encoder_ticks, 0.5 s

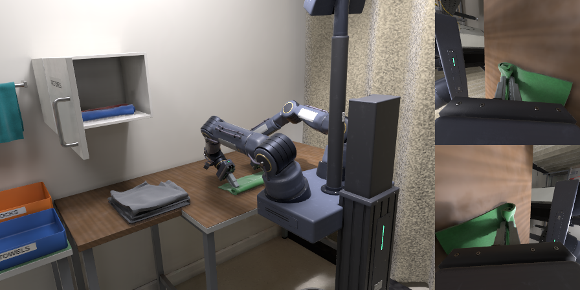R joints 5 82 16 50 -26 105 -69, 455 -138 27, -79 -2 -62, -62 -1 79, 6. L joints 1 84 17 49 -21 103 -63, 451 84 28, -79 -2 -62, 62 2 -79, 7. Torso joints 537. Base. Camera -718 958 665, 80 -53 -28, -57 -82 -6
2107,2986,2230,2617,1758,3239,1257,6,2061,3006,2237,2608,1814,3217,1326,7,537,0,0,2048

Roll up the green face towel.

2106,2982,2229,2620,1754,3224,1262,23,2060,2998,2237,2618,1809,3200,1325,6,537,0,0,2048
